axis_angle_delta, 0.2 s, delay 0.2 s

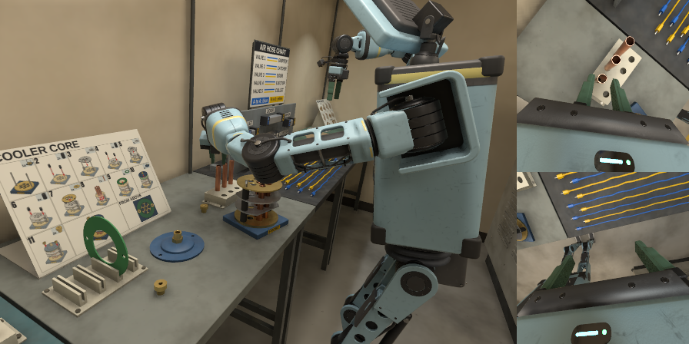R 339 -369 406, 0 0 -100, 0 -100 0, 110. L 620 65 160, 20 -46 -87, -91 -42 1, 30. Base. Camera 26 965 493, 41 -86 -32, -89 -45 9

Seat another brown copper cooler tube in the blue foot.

right position: 0.0 0.0 0.0
left position: 0.1 -0.1 -0.4; rotation: -0.01 -0.64 0.77 0.1
base: 0.0 0.0 0.0
